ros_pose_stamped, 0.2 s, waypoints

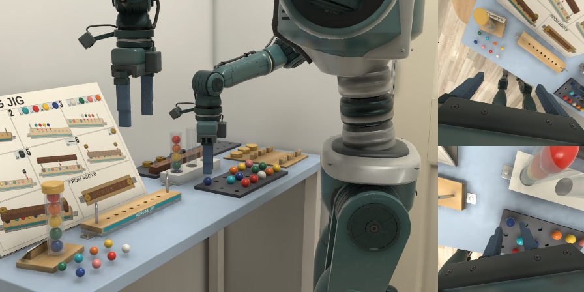R 346 -243 56, 0 0 -100, 14 -99 0, 35. L 399 122 250, 0 0 -100, 0 -100 0, 110. Base. Camera 48 1101 431, 19 -95 -23, -98 -20 0
right_pose: {position: {x: 0.3460, y: -0.2433, z: 0.0556}, orientation: {x: -0.998, y: -0.070, z: 0.001, w: 0.001}}
right_gripper: {position: 0.0353}
left_pose: {position: {x: 0.3986, y: 0.1221, z: 0.2498}, orientation: {x: -1.000, y: -0.001, z: 0.000, w: 0.000}}
left_gripper: {position: 0.1100}
base: {forward: 0.0000, left: 0.0000, turn_left: 0.000}

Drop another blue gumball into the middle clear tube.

right_pose: {position: {x: 0.3460, y: -0.2433, z: 0.0486}, orientation: {x: -0.997, y: -0.071, z: 0.000, w: 0.001}}
base: {forward: -0.0001, left: -0.0001, turn_left: 0.000}
